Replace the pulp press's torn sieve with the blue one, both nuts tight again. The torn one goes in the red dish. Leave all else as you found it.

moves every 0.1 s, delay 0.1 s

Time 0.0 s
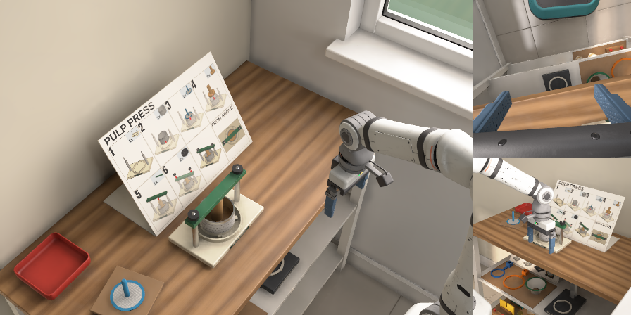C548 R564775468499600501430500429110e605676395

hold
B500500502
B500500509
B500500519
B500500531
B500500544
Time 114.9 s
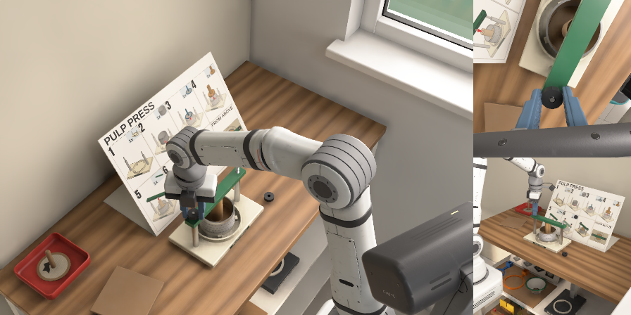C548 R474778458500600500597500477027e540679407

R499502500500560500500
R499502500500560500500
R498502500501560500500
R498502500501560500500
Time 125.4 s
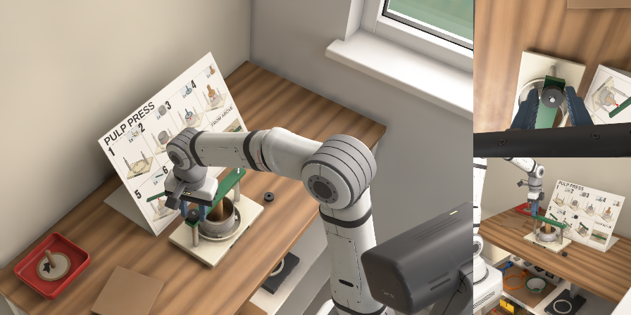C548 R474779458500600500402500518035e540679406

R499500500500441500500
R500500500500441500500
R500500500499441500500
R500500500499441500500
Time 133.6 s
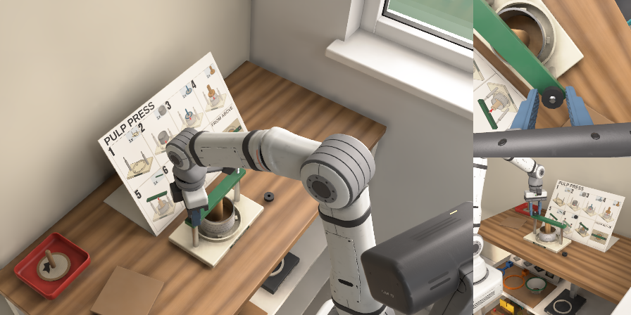C548 R474779458500600500542500409035e540679407

R500500500500443501500
R500500500499443501500
R501500500500447500483
R500500500500467500500
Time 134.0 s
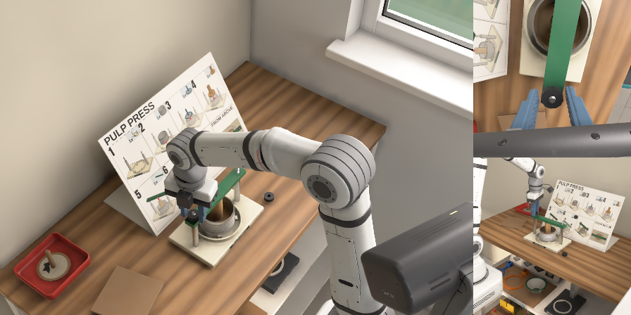C548 R474779458500600500596500473035e540679407

hold
hold
R501500500500500500500
hold
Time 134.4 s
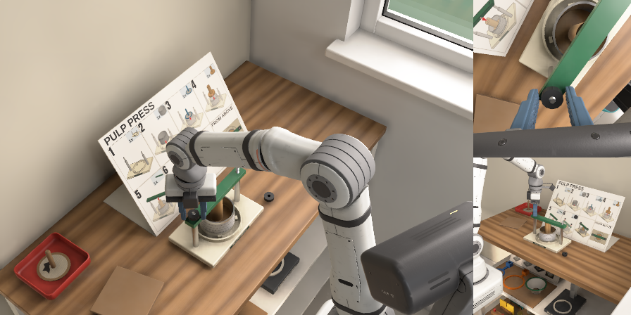C548 R474779458500600500600500502035e540679407

hold
hold
R500499500500504500500
R500500500500524500492
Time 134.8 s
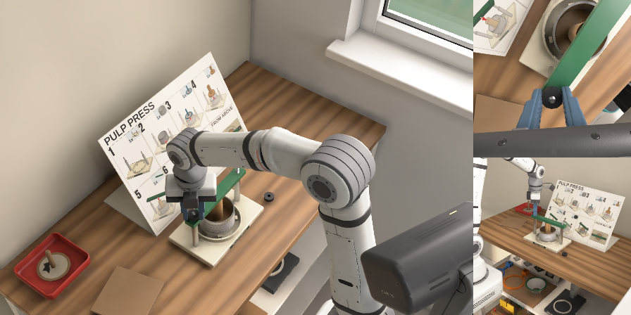C548 R474779458500600500600500502025e540679407

R500500500500545500500
R500500500501555499500
R500500500501557499500
R500500500501557500500
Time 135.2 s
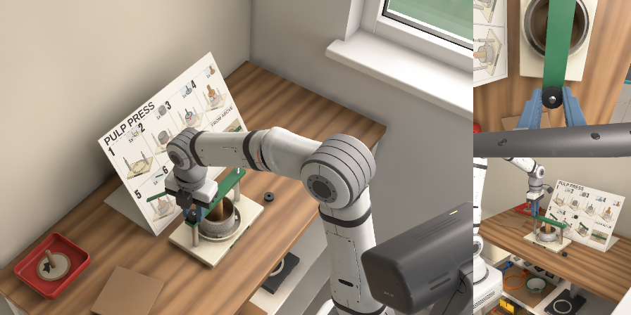C548 R474779458500600500591500458025e540679407

R500500500500557500500
R500500500501557499500
R500500500501557499500
R500500500501557500500
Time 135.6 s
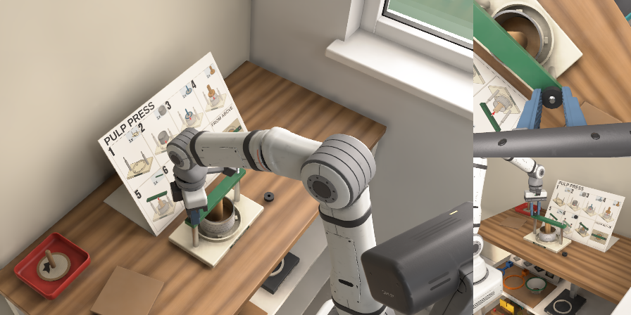C548 R474779458500600500516500401025e540679407

R500500500501557500500
R500500500501557500500
R500500501501557500500
R500500501501557499500
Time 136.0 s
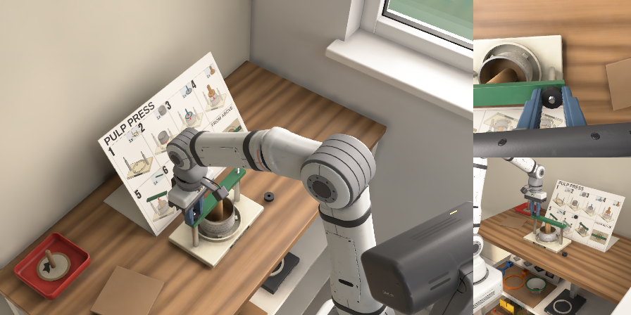C548 R474779458500600500436499423025e540679407

R500500501501557499500
R500500501501557499500
R500500501501557499500
R500500501501557499500
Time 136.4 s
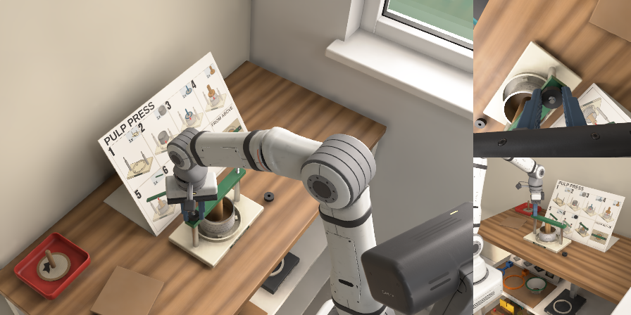C548 R474780458499600499400499499025e540679407

R501500501501557499500
R501500501501557499500
R501500501500557499500
R501500501500557499500
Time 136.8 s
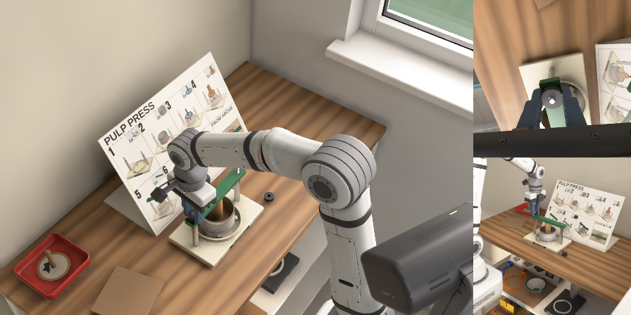C548 R474780458499600500434499575025e540679407

R501500501500557499500
R501500501500557498500
R501500500500553499500
R501500500500533499500
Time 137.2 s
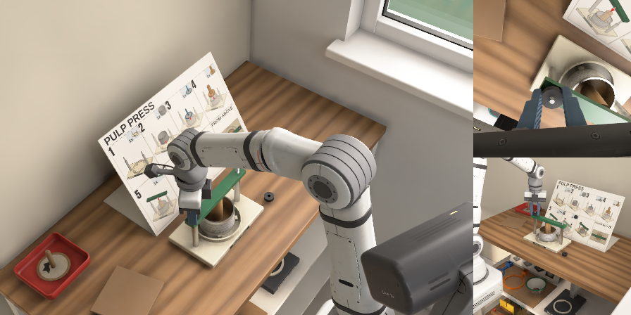C548 R474780458499600500514500599025e540679407

R501500500500513499500
hold
hold
R501500500500502500517
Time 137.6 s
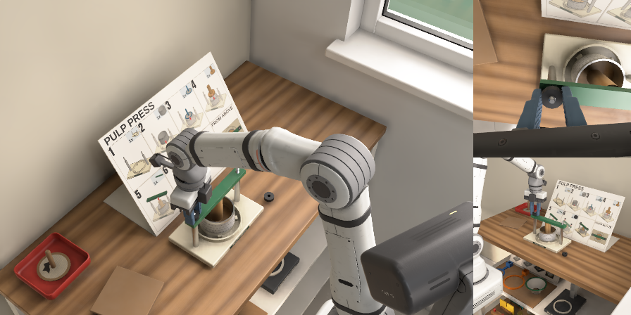C548 R474780458500600500541500591025e540679407

hold
hold
hold
hold
hold
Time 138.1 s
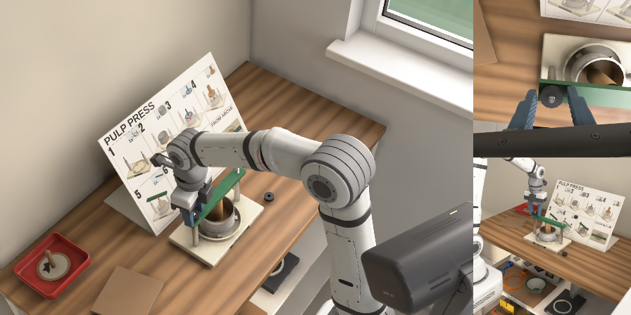C548 R474780458500600500542500591042e540679407

R500497500
R500485500500497500500
R501473501500492500500
R507469503500474500503
